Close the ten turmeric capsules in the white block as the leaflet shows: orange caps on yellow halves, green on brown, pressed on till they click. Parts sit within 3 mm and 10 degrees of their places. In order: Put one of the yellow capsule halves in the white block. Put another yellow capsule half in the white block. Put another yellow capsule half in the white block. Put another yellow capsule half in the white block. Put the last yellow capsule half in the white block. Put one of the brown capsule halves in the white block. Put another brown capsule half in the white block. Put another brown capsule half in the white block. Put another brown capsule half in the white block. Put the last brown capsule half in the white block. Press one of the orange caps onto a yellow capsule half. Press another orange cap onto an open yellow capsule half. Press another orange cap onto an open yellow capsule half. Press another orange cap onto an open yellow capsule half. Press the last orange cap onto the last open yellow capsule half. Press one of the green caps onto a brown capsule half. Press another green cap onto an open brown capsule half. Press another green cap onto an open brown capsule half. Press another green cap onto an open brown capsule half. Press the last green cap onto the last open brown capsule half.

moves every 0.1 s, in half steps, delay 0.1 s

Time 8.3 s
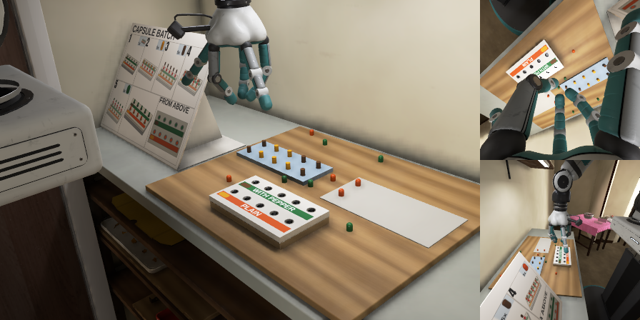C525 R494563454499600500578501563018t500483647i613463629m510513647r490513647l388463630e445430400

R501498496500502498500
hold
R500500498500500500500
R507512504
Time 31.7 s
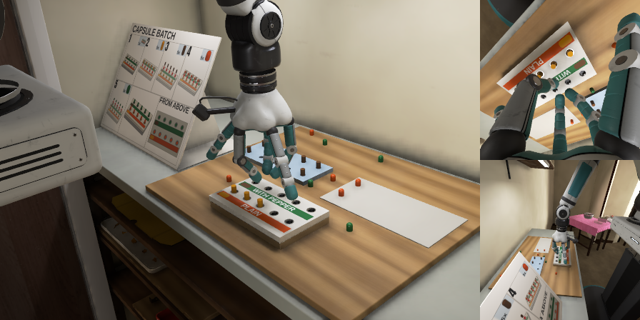C525 R504595442500600499579500562018t500483646i610464632m510514646r490514647l393465634e465442409

R544500637502500500500l496499496
R540500628
R533502607
R528502587
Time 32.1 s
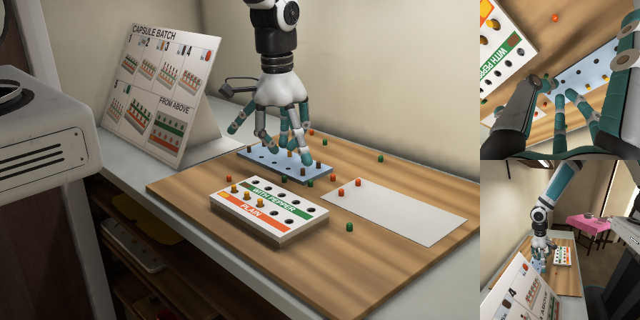C525 R513595472500600499579501562018t500483646i612464630m510514646r490514647l392465634e468453423

R519500563
R515500541
R507500522
R502498509
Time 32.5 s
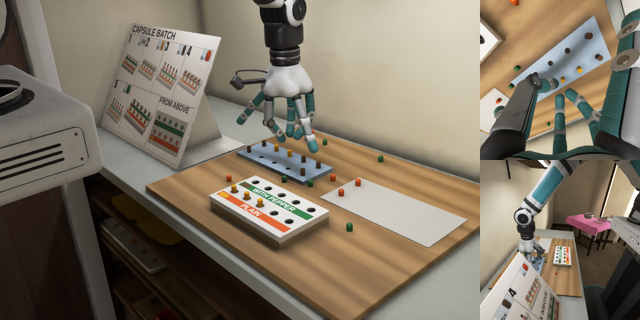C525 R517596485500600500579500562018t500483646i612464630m510514646r490514647l392465634e469462430

hold
R500498498
hold
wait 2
R501508496
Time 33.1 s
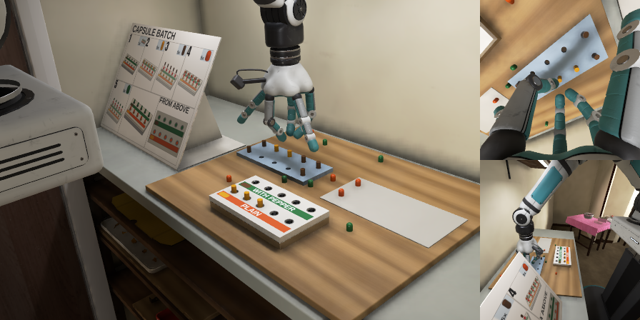C525 R517596486500600500579500562018t500483646i612464630m510514646r490514647l392465634e469462430

R501520496
R499526498
R499524498
R499524498
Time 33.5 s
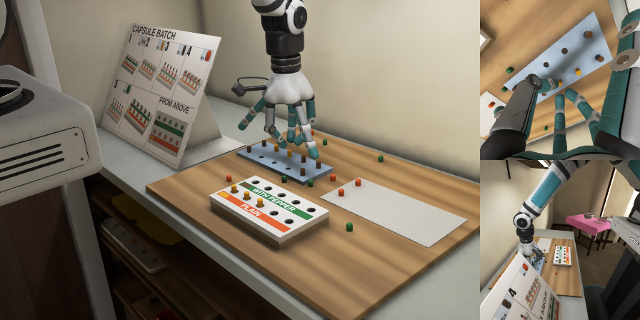C525 R517601485500600500579500562018t500483646i612464630m510514646r490514647l392465634e470464431

R500520498t500501500m499499500r501498500l495498495
R500514498t500504500m497496500r503496500
R499508498
R499504498t500504501m497496500r504495500
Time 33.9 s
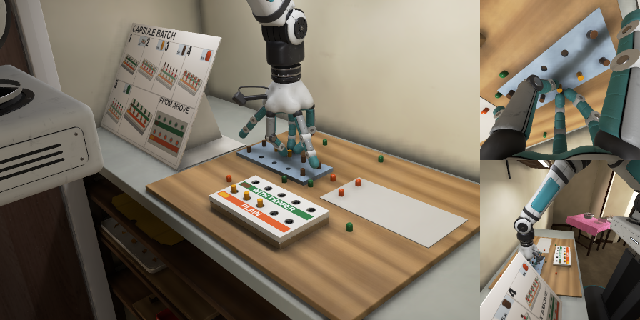C525 R517605486500600500579500562012t500486646i612464630m508511647r492511647l391465633e472468433

Rt500504501m497496500r504495500
Rt500505500m497496500r504495499
Rt500501499m496495499r504495501
Rt500504497m498497497r503496497
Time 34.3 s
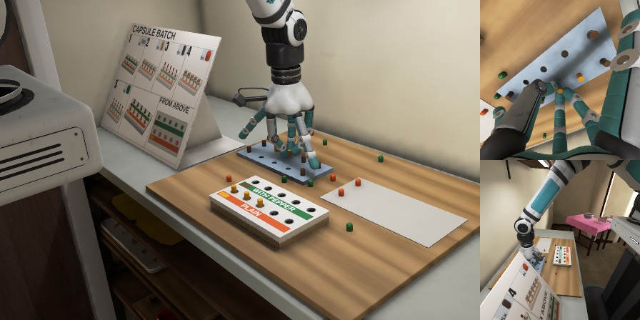C525 R517605486500600500579500562006t500488648i612464630m506509648r494508649l391464633e472468433

Rt500508495i497501503m497495496r504494495l498500498
R499498496t500512494i494502505m495494495r505493493l502501502
R499482496l504502504
R500466494t500510495i494502505l505502504
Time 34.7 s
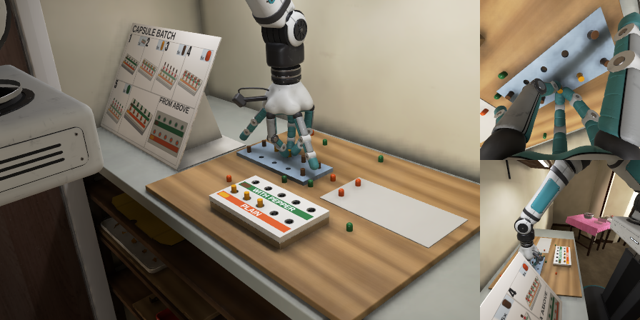C525 R517605486500600500579500562004t500489647i608465633m506508647r494508647l393466635e472468433

R496452476i494502505l505501504
R491448452i494502505l504501503
R485456414i494502504l504501503
R479468379
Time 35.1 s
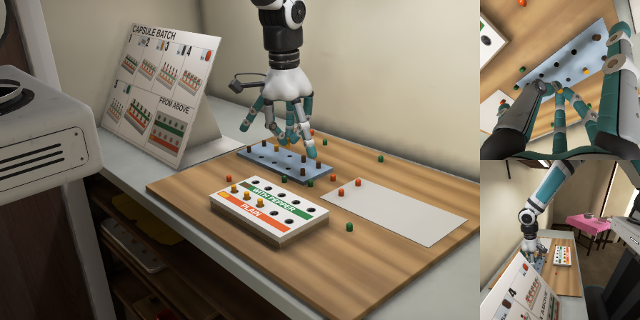C525 R515594475500600500579500562004t500489647i601467639m506508647r494508647l399467639e468456425

R473482361
R472494357i495501503
R473500361
R475500370i495502503
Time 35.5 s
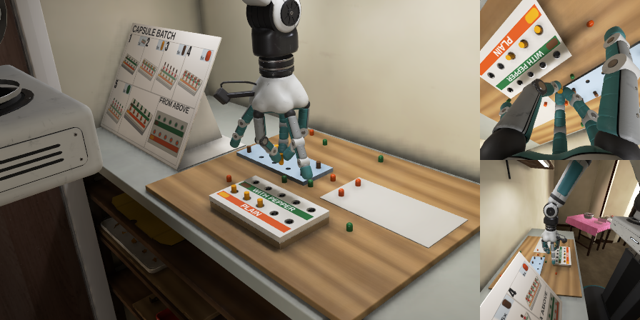C525 R510592449500600501579499562004t500489647i597469642m506508647r494508647l401468641e467446414

R479500387
R484500407
R488500433
R490500456i498500501
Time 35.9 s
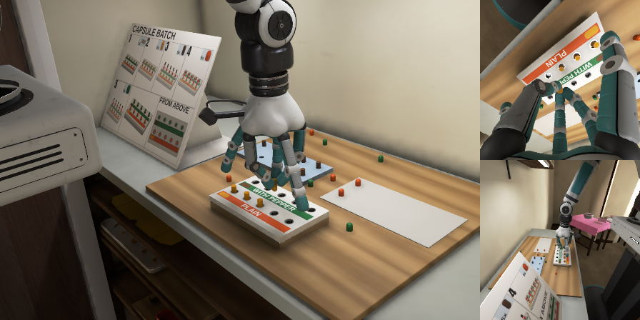C525 R506593425500600501579499562004t500489647i593470644m506508647r494508647l401468641e466439401

R494500474
R497498487
hold
hold
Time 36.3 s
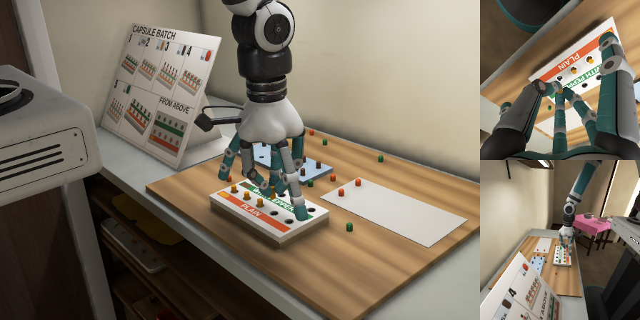C525 R505593422500600500579500562004t500489647i592470644m506508647r494508647l401468641e466439399

hold
hold
hold
R499510498
R499522498
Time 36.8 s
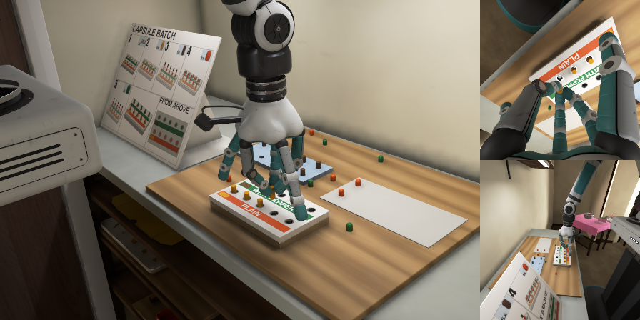C525 R505593422500600500579500562004t500489647i592470644m506508647r494508647l401468641e466439399

R500526498
R499526498
R499524496
R499520498
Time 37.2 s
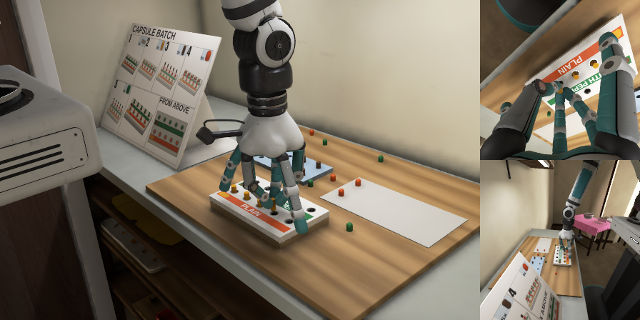C525 R505600421500600500579500562004t500489647i592470644m506508647r494508647l401468641e471443402

R499516498
R499510498
R499504498
hold
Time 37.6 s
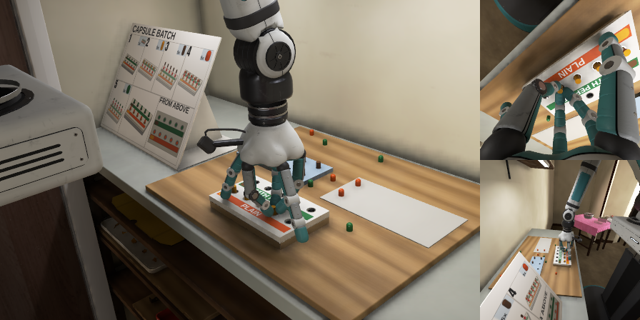C525 R505602421500600500579500562004t500489647i592470644m506508647r495508647l401468641e472445403

hold
R499500498t500505498m497497498r502496498
Rt500501500m500499500r501500500
R499498498t500499500m500501500r500501500
R499498498m500501500r499501500
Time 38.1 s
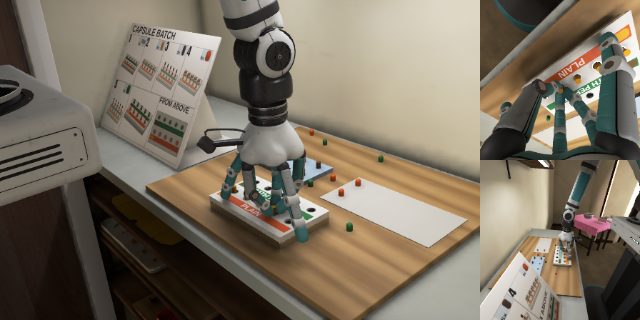C525 R505602421500600500579500562006t500489648i592470644m507509647r494508648l401468641e472444403

R499498498t500499499m500501499
R499494498t500499499m501501499r499501499
R499484498t500495499i501500499m503504499r497504499l499500499
R498476500t500495500i511497493m503505500r496506499l494498495
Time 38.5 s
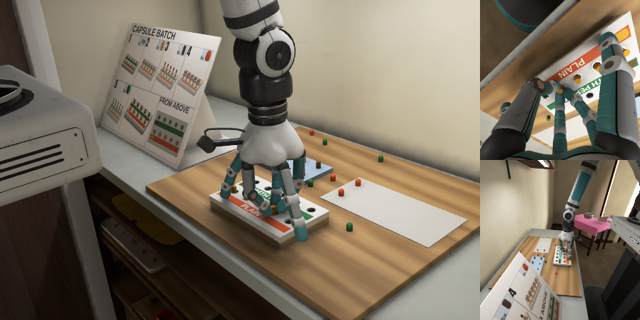C525 R505601421500600500579500562009t500487647i592470644m508510647r493509647l401468641e471443402

R499470504t500497500i516495490m502503500r497504500l491497493
R500470515i514495490l491497493
R505480547i511496491l488496490
R506492582i507498494
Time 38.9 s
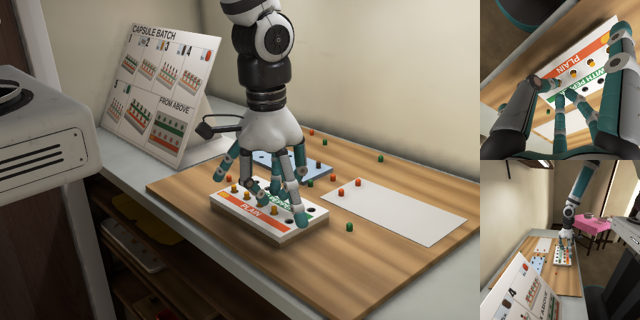C525 R505595424500600500579500562018t500483647i606465635m510513646r490514647l396466637e467441403

R508496615
R509498636i503499498
R512500643l498499498
R510500641
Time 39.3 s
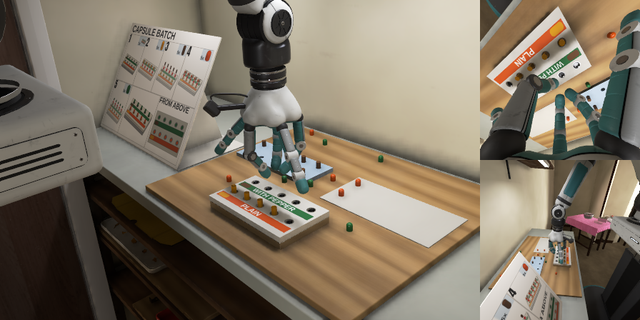C525 R507595447500600499579500562018t500483647i612464630m510513646r490514647l389464631e466445413

R510500634
R510500626i502500498l499500499
R508502607
R507502586
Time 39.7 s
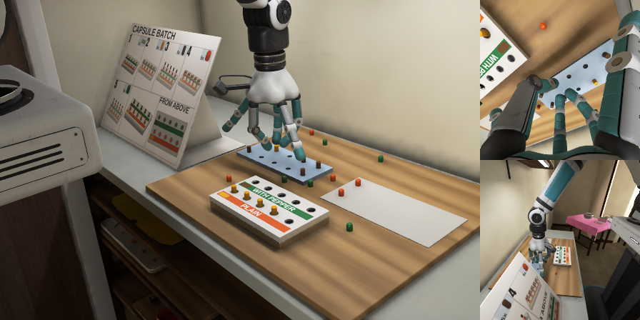C525 R510595480500600499579500562018t500483647i611464631m510513646r490514647l388464630e466458429

R505500561i503499497
R504498540l498499498
R503498521
R500498508i502499498
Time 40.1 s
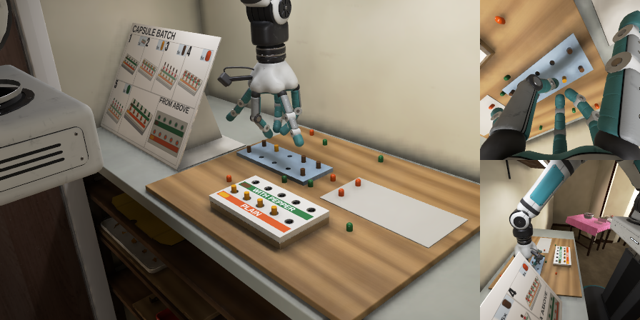C525 R511596492500600499579500562018t500483647i612464631m510513646r490514647l389464631e466462433

Rl499500499
R500498498
hold
hold
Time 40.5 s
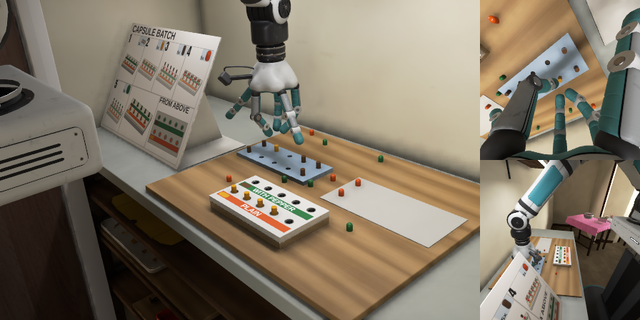C525 R511596494500600500579500562018t500483647i613463629m510513646r490514647l389464631e466463434

hold
R499510498l498499498
R499520498
R500526498
R500524498
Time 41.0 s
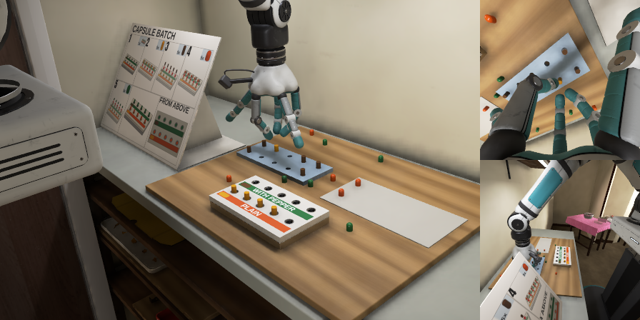C525 R511599494500600500579500562018t500483647i613463629m510513646r490514647l387463629e467466435

R501524496
R499522496t500502500m499499500r501499500
R499514498t500505500m497496500r503496500
R499508498t500505500
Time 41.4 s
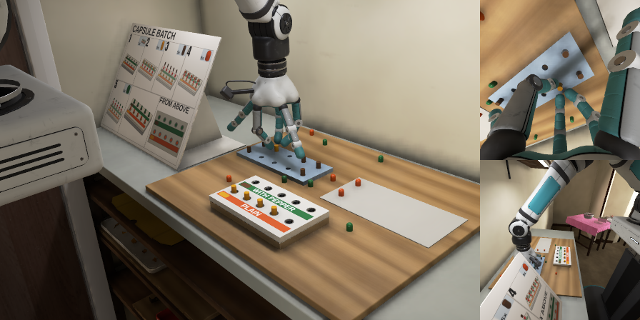C525 R511604494500600500579500562017t500483647i613463629m510513646r490514647l387463629e468468436

Rt500505500m497496500r503496500
R500500498t500505500m497496500r503495500
Rt500505500m497496500r503495500
Rt500502499i499500500m499499499r501498499
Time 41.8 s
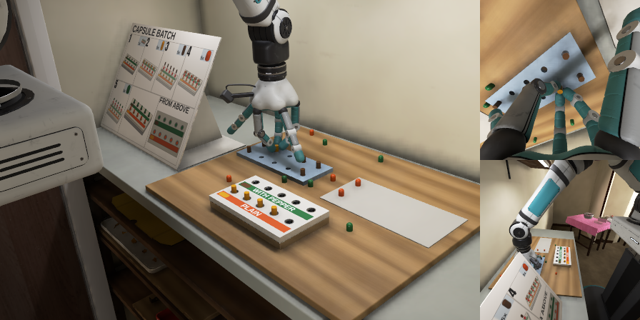C525 R511605494500600500579500562007t500489647i613463629m507509647r493509648l387463629e468469437

Rt500505496i498500501m497497497r503497496l501501501
Rt500508494i496501504m496494495r505494494l504502504
R499496498t500509494i495502505m495493495r506493495l507502506
R499482496i494502505
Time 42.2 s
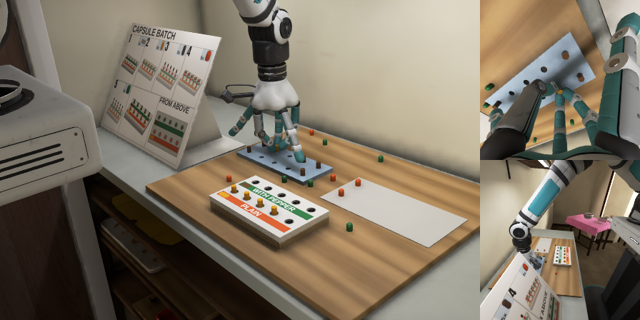C525 R511605494500600500579500562005t500490646i609464633m506509647r493509647l388464630e468469437

R500466494i494502505m495494496l506502505
R500452477i495502503l506502505
R500448452i497501502l506502505
R501456414i498501501l506502504
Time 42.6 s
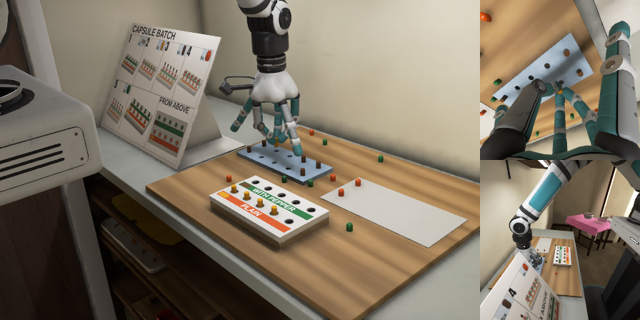C525 R511599492500600500579500562005t500490646i602467639m506508646r494509647l395466636e467464434

R501468381i495502503l503501502
R500482360
R499494355i494502503l503501502
R500500354
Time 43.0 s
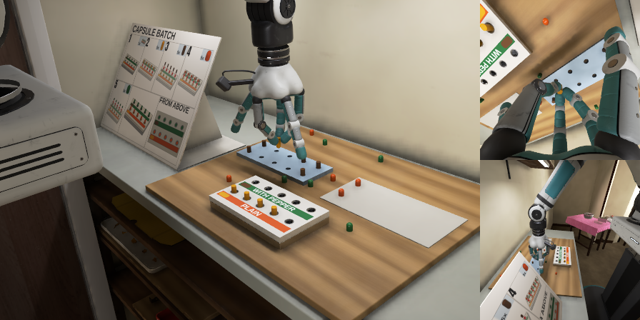C525 R511592465500600501579499562005t500490646i596469642m506508646r494509647l401468640e466448418

R499500355t500508496i496501502
R500500362i495501502
R499500372
R499500388
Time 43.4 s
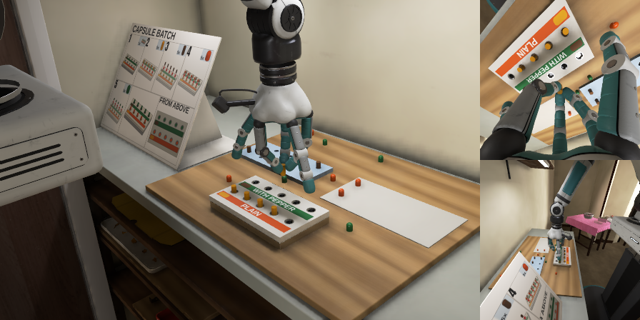C525 R511593434500600501579499562005t500490646i591470644m506508646r494509647l404469642e468442403

R500500409
R500500434
R501500457
R498500475
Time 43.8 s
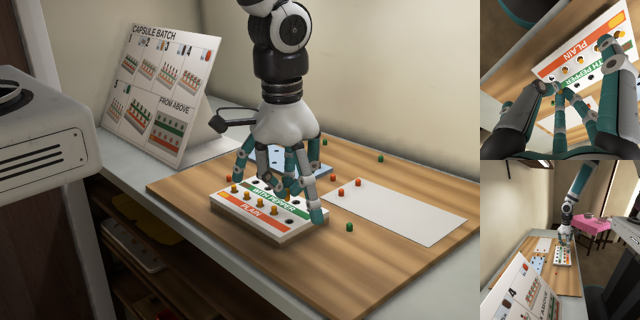C525 R511593418500600501579499562005t500490647i589471645m506508646r494509647l404469642e468440397

R499498487
hold
hold
hold
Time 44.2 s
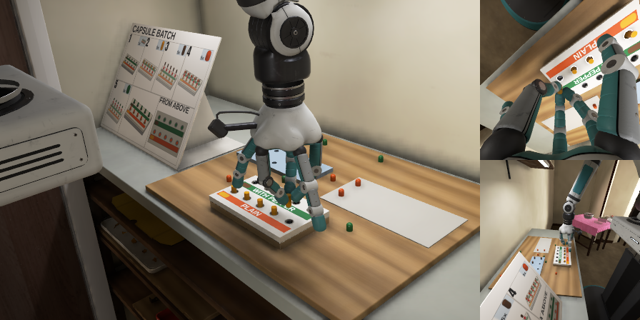C525 R511593414500600500579500562005t500490647i589471645m506508646r494509647l404469642e469439396

hold
hold
R499510498
R499520498
R499526498
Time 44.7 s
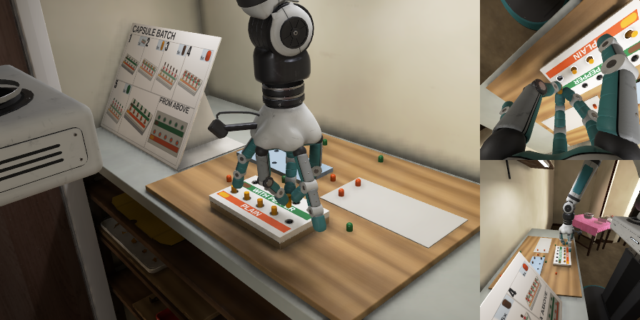C525 R511595414500600500579500562005t500490647i589471645m506508646r494509647l404469642e470441396

R499526498
R497524497
R499520498
R499516498
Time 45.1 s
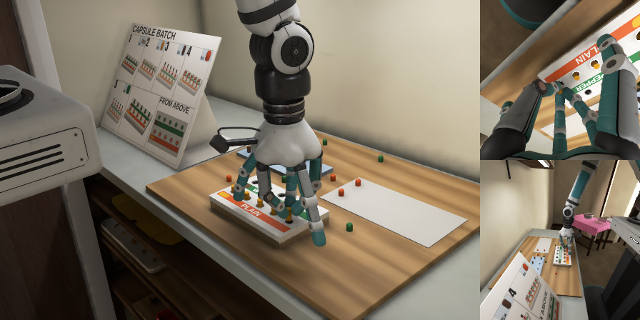C525 R511600414500600500579500562005t500490647i589471645m506508646r494509647l404469642e474444398

R499510498
hold
hold
Rt500504498m497497498r502497498
